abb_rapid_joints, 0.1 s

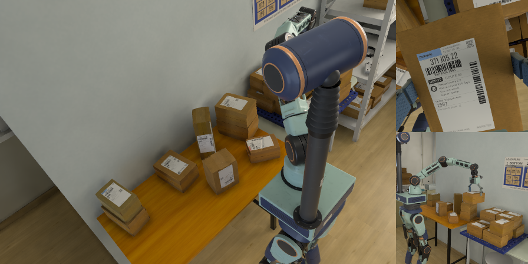R joints 34 51 -46 62 45 77 -76, 426 -513 1113, 17 1 -98, 0 -100 -1, 135. Torso joints 448. Base. Camera -332 653 2027, 60 -41 -68, -67 -72 -16
MoveAbsJ [33.6,51.5,-46.2,62.4,45.1,76.8,-76.3], vmax, fine, tool0;
g_MoveTo 134.5;
Set_torso [448.1];
Set_base [0.0,0.0,0.0];

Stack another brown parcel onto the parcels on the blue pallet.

MoveAbsJ [41.4,57.6,-44.0,51.5,46.3,79.0,-76.2], vmax, fine, tool0;
g_MoveTo 128.8;
Set_base [0.0,-0.2,0.0];
